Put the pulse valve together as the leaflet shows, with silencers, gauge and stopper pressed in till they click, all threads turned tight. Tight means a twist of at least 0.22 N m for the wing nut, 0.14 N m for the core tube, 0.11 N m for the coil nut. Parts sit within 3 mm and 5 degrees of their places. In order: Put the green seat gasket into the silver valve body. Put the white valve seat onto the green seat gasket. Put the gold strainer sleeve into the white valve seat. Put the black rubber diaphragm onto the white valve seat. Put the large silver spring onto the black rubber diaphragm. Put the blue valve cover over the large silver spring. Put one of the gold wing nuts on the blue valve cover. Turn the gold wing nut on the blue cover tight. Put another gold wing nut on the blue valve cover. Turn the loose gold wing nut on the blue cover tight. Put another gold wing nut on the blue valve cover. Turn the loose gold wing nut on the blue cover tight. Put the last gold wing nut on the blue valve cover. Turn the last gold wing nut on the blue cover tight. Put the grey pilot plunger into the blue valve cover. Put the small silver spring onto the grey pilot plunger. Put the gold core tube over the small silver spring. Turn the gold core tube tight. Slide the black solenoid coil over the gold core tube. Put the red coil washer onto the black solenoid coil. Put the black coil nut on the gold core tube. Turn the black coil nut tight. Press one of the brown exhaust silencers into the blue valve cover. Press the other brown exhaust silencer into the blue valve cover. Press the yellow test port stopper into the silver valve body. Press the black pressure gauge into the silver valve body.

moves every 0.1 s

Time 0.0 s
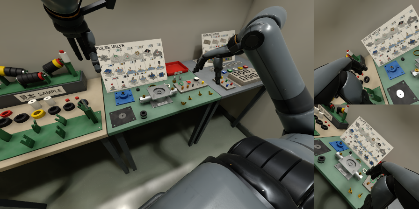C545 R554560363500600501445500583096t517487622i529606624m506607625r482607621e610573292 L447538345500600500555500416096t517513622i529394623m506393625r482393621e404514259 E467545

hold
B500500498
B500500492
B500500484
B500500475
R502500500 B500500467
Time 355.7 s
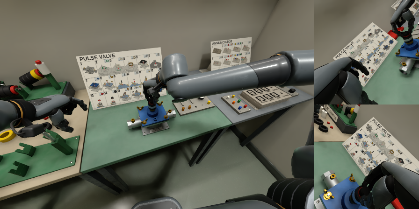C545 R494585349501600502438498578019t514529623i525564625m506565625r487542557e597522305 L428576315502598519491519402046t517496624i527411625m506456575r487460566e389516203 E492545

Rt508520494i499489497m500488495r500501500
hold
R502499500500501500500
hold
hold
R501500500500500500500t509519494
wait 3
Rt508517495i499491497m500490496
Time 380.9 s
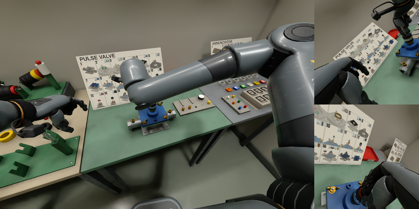C545 R493585349501600503548497587018t514530623i525563624m506567625r486542556e571520317 L428577315502598519491519402046t517496624i527411625m506456575r487460566e389516203 E492545

Rt510522492
hold
Rt505524491i499490497m500481492
R501499498500500500500t505525491
hold
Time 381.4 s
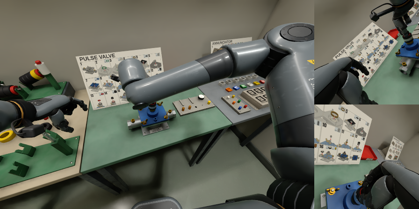C545 R493585349501600503550497586017t517531623i525562624m506567625r486543556e570520317 L428577315502598519491519402046t517496624i527411625m506456575r487460566e389516203 E492545

R502499498
hold
R501499499500500500500
hold
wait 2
R500500499500500500500
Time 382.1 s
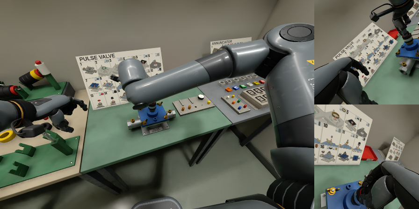C545 R493585350501600503549497587017t517531623i525562624m506567625r486543556e570521317 L428577315502598519491519402046t517496624i527411625m506456575r487460566e389516203 E492545

hold
R501499499
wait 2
R502500498t503514496i500495498m500489496
R503500497499501500500t500501500i500499500m500499500
R503500496499499500500t500499500i500501500m500501500
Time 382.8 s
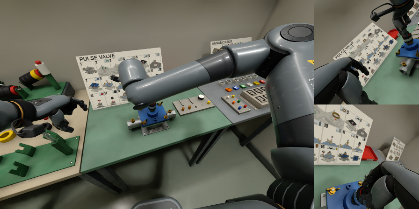C545 R493585350501600503549497587019t517530623i525563624m506568625r486543556e570521317 L428577315502598519491519402046t517496624i527411625m506456575r487460566e389516203 E492545

R503500497499494500500t500499500i500501500m500501500
R503500498499482500500t500498500i500501500m500501500
R503500498500471499500t500497500i500502500m500501500
R503500499500466499500t500493500i501507500m500505499r500499503
R502500500500467500500i501507500m500504499r500498506e531501487
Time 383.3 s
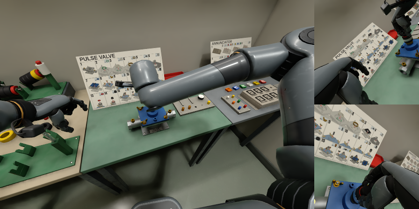C545 R494585349501600502514498599027t517526623i525568625m506571625r486542557e580522315 L428576315502598519491519402046t517496624i527411625m506456575r487460566e388516203 E492545

R501500501500479500500i501506499m500502499r500497507
R500499500500492500500i500502500m500499500r500499506
Rr500500505
R499500500
Ri500499500
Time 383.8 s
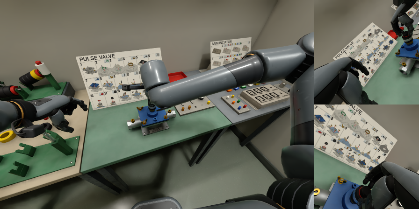C545 R494585349501600502495498600034t517522623i526573625m506572625r487540566e585522312 L428577315502598519491519402046t517496624i527411625m506456575r487460566e389516203 E492545

hold
R501500500t500505500i500495500m500495500
R502500501t500510500i499490500
Ri499490500m500494500
Rt500503500i500495500m500494500
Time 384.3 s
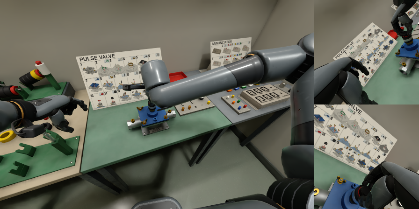C545 R494585349501600502495498600023t517527624i525566625m506567625r487541566e585522312 L428577315502598519491519402046t517496624i527411625m506456575r487460566e389516204 E492545

Rt500497500i500501500m500494500
R501500500t501513496i499492497m500495497r500500499
Rt502527491i499486495m500490495r500500497
R500500499500501500500t502527491i499486496
R500499500500503500500i499486496r500500497
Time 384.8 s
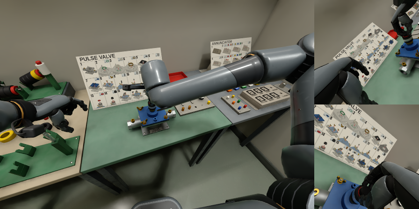C545 R494585349501600502496498600019t517529623i525565625m506564624r487541564e585522312 L428577315502598519491519402046t517496624i527411625m506456575r487460566e389516204 E492545

R501499500500504500500t503529489i499484495m500488495r500500497
R501500500500507500500t504531487i499482494m500487494
R501500500500511500500t504533486i498481493m500486493r500500497
R501499500500513500500t504529488i499483494m500488494
R501499500500514500500t504522493i499487496m500491497r500501497
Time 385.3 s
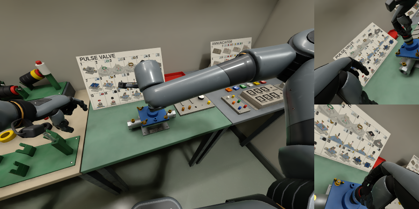C545 R494586349501600502514498599018t514530623i525564625m506564624r487541560e581522314 L428577315502598519491519402046t517496624i527411625m506456575r487460566e389516203 E492545

R501499500500515500500t506523492i499486496m500490496
R502499499500515500500t507525491m500489495r500501498
R502500499500515501500t508525491r500501498
R502500499500516500500t509523493i499488496m500489496e487498504
R503499499500516500500
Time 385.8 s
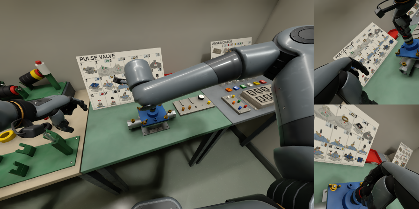C545 R494585349500600502539498592018t511529623i525563625m506565624r486542556e575521316 L428577315502598519491519402046t517496624i527411625m506456575r487460566e389516203 E492545

R503499498500516500500t512521493i499489496m500489496r500501500
R503500498500513500500
Rt512520494i499490497m500490496 L502499499
R500499499t511521493i499487496
Rt509523492i499484495
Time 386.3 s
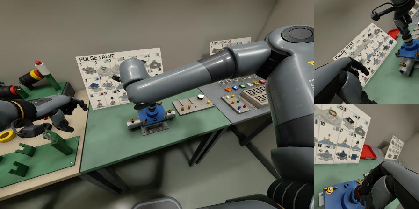C545 R494585349501600502551498586018t515529623i525566625m506562623r486543557e570521318 L428576315502598519491519402046t517496624i527411625m506456575r487460566e388516204 E492545

hold
Rt509524491
Rt507519494i499488496m500495498
R500499500500500500500t503506499i500496499m500498499
R500500500500499500500t500499500i500501500m500501500 L499500500
R499500500500496500500t500498500i500501500m500501500
R499500500500492500500t501498500i500502500m500502500
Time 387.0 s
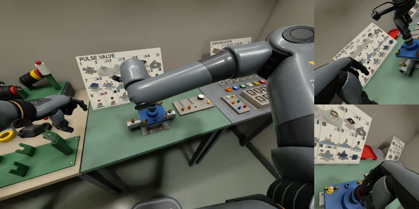C545 R494585349501600502548498587021t514528623i525567625m506564624r486543557e571521317 L428577315502598519491519402046t517496624i527411625m506456575r487460566e388516203 E492545

R500500500500482500500t501498500i500502500m500502500e515497494
R500500501499471499500t501495500i500505500m500506500r500499501
R500499500500466499500t501495500m500508500r500499505
R501500500500467500500
R501500500500479500500t501498500i500501499m500503500r500499505
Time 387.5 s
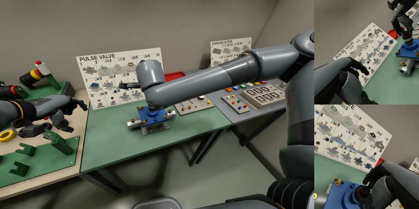C545 R494585349501600502501498600033t516522623i526573625m506572624r487542560e584522313 L428576315502598519491519402046t517496624i527411625m506456575r487460566e389516203 E492545

Rr500499505
Ri500499500m500499501r500499504
Rr500499504
Rt501502500i500498500m500499500
Rt501508501i499494500m500493500
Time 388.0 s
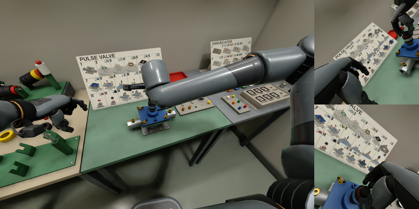C545 R494585349501600502494498600033t516522623i526572625m506572625r487540567e586522312 L428577315502598519491519402046t517496624i527411625m506456575r487460566e389516203 E492545

Rt500510501m500489500
Rt500504500i500495500m500495500
Rt500499500i499494500m500495500
Rt501514496i499493498m500495498r500500499
Rt503526491i499488496m500489495r500500497
